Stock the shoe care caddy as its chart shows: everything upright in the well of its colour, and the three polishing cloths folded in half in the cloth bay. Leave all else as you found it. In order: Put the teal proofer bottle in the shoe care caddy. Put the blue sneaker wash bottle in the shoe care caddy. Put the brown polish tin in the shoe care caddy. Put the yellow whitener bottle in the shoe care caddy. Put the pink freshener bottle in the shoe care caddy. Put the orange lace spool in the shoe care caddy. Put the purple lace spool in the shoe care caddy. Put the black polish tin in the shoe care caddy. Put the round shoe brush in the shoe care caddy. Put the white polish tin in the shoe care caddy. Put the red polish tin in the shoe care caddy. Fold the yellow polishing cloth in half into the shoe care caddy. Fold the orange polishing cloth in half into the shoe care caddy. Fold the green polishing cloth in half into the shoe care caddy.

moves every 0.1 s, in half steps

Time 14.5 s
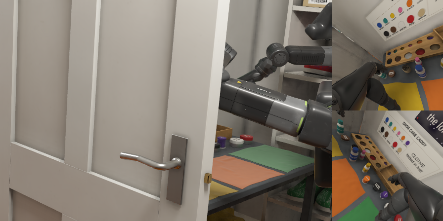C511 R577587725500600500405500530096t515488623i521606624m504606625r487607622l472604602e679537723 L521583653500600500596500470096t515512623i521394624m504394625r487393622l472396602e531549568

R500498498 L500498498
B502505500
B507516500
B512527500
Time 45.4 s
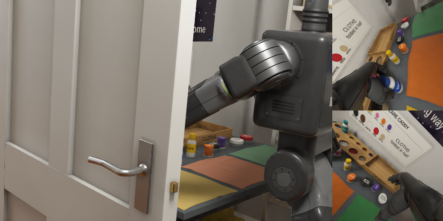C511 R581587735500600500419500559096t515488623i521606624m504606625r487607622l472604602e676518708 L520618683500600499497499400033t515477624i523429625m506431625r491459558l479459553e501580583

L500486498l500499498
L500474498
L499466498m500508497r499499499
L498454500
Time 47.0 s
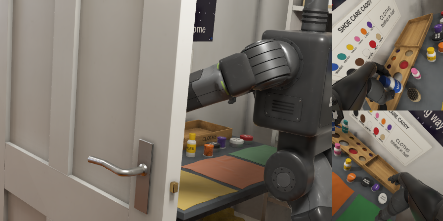C511 R581587735500600500419500559096t515488623i521606624m504606625r487607622l472604602e676518708 L489597681501600499529499404033t515477624i523429625m506431625r490457556l478458551e493569582

L413496494502474500500
L414496492502476500500e490482500
L414496492500476502500e491480504
L414494492500474502500e492478508
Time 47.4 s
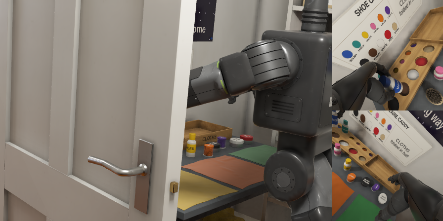C511 R581587735500600500419500559096t515488623i521606624m504606625r487607622l472604602e676518708 L472597681501600500544499410033t515477624i523429625m506431625r490457556l478458551e492565582

L415498495500474500500
L415496495502474500500
L415496495502476500500
L415494493500476500500t500483496
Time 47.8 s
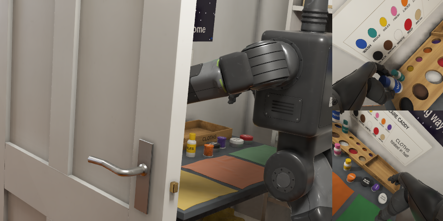C511 R581587735500600500419500559096t515488623i521606624m504606625r487607622l472604602e676518708 L455596680501600500559499419033t515477624i523429625m506431625r490457556l478458551e491562585

L415496493500474500500
L425512495500476502500
L441528499501480502500
L465542500
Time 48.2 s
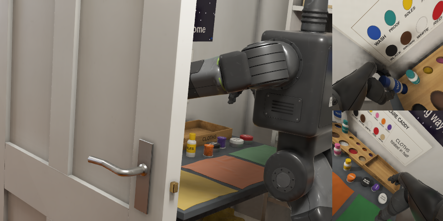C511 R581587735500600500419500559096t515488623i521606624m504606625r487607622l472604602e676518708 L441600680502600500570499429033t515477624i523429625m506431625r490457556l478458551e492557591

L485546501
L500546502500498500500
L504538501
L504528501
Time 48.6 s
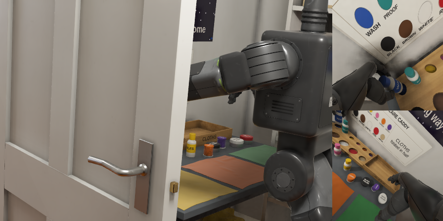C511 R581587735500600500419500559096t515488623i521606624m504606625r487607622l472604602e676518708 L441609681502600500571499430033t515477624i523429625m506431625r490457556l478458551e495559594

L502520499
L500508498
hold
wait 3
L505498497
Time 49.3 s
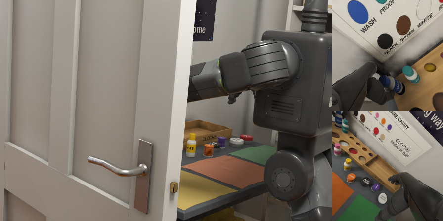C511 R581587735500600500419500559096t515488623i521606624m504606625r487607622l472604602e676518708 L441611681501600500571499430033t515477624i523429625m506431625r490457556l478458551e496561595

L507500497
L509502496
L507500496
L505500495
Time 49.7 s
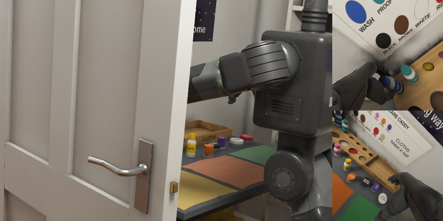C511 R581587735500600500419500559096t515488623i521606624m504606625r487607622l472604602e676518708 L442611681501600500571499430033t515477624i523429625m506431625r490457556l478458551e495562593

L503500497
L501504496
L500504498
L500506498
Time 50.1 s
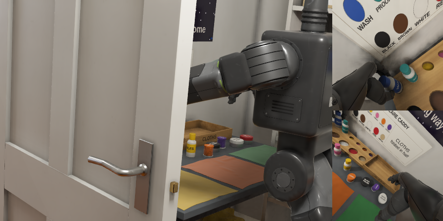C511 R581587735500600500419500559096t515488623i521606624m504606625r487607622l472604602e676518708 L442613680501600500571499430033t515477624i523429625m506431625r490457556l478458551e496562593

L500506498
L500506498
L500506498
L500506498
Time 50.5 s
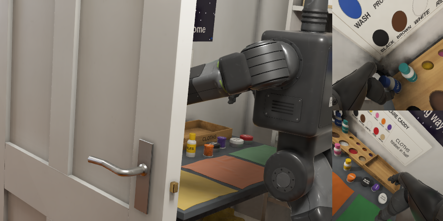C511 R581587735500600500419500559096t515488623i521606624m504606625r487607622l472604602e676518708 L442614681502600500571499430033t515477624i523429625m506431625r490457556l478458551e496563594

L501508496
hold
hold
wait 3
L500498498t501491498i500504499m500504499
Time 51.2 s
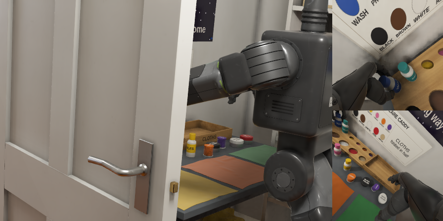C511 R581587735500600500419500559096t515488623i521606624m504606625r487607622l472604602e676518708 L442616680501600500571499430033t515477624i523429625m506431625r490457556l478458551e496563594

Lt499500500i500501500m500501500
Lt500501500i500499500m500499500
Lt500501500i500498500m500498500
Lt500501500i500497500m500497500
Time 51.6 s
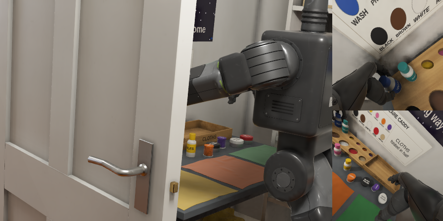C511 R581587735500600500419500559096t515488623i521606624m504606625r487607622l472604602e676518708 L442616681501600500571499430037t514480624i524427625m506429625r490457556l478458551e496563594

Lt500502500i500497500m500497500
Lt500508500i500492500m500491500r500502504l500501503
Lm500491500
Lt501506500r500502507l501502506
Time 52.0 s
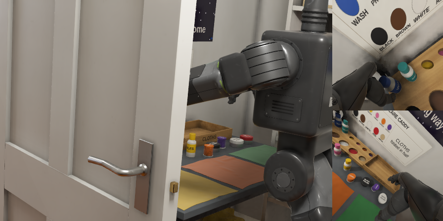C511 R581587735500600500419500559096t515488623i521606624m504606625r487607622l472604602e676518708 L442616681501600500571499430052t514486624i524420625m506420625r490459559l478459553e496563594

Lr500500504l501501504
Lr500500504l500500503
Lr500500502l500500502
Lr500500502
Lr500500502
Ll501500501
Lr500501501
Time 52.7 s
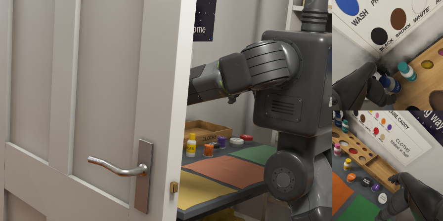C511 R581587735500600500419500559096t515488623i521606624m504606625r487607622l472604602e676518708 L442616681501600500571499430054t515488624i524419625m506419625r490459565l479460559e497563594

Lr500501501
Ll500501501
hold
Le512512509
Le520520513
Le523524516
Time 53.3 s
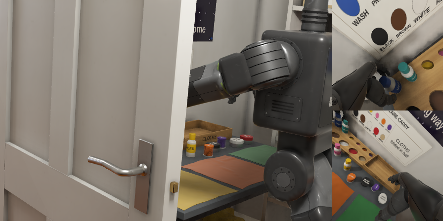C511 R581587735500600500419500559096t515488623i521606624m504606625r487607622l472604602e676518708 L442615680502600500571499430054t515488624i524419625m506419625r490460566l479461560e498565595

Le521520517
Le523520518
Le522516520
Le522514520
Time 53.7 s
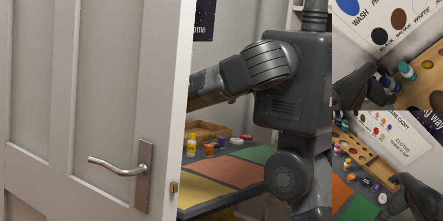C511 R581588735500600500419500559096t515488623i521606624m504606625r487607622l472604602e676518708 L442616680502600500571499430054t515488624i524419625m506419625r490460566l479461560e503569598

Le520510519
hold
hold
hold
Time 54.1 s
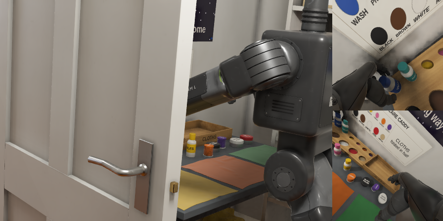C511 R581587735500600500419500559096t515488623i521606624m504606625r487607622l472604602e676518708 L442616680502600500571499430054t515488624i524419625m506419625r490460566l479461560e505570600

L500488498t500501500i500498500m500498500
L500478498t500503500i500497500m500497500
L500462498
L501450496
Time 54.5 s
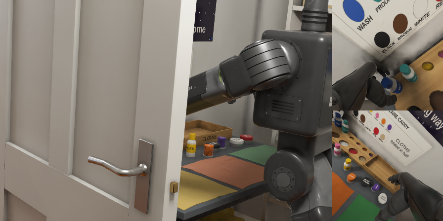C511 R581587735500600500419500559096t515488623i521606624m504606625r487607622l472604602e676518708 L442611681501600500571499430059t515490624i524416625m506416625r490460566l479461560e505570600

L501432496
L508428492
L535444475500504500500
L565472458500506500500
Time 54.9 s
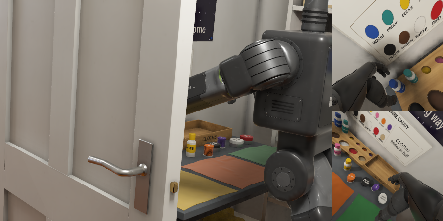C511 R581587735500600500419500559096t515488623i521606624m504606625r487607622l472604602e676518708 L446600678501600500570500429060t515491624i524416625m506416625r490460566l479461560e503570598

L585498446500508500500e508576432
L586506446500508500500e492556418
L584512448498508500500e483538414
L577512452498506500500e490530428
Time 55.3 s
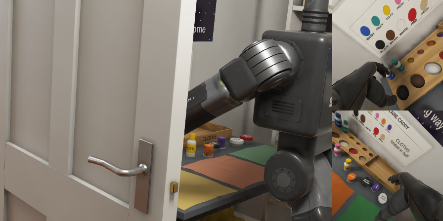C511 R581587735500600500419500559096t515488623i521606624m504606625r487607622l472604602e676518708 L462600668500600500567501426060t515491624i524416625m506416625r490460566l479461560e503582583

L567512460498506500500e502528447
L553510467
L538508476
L526504484500502498500
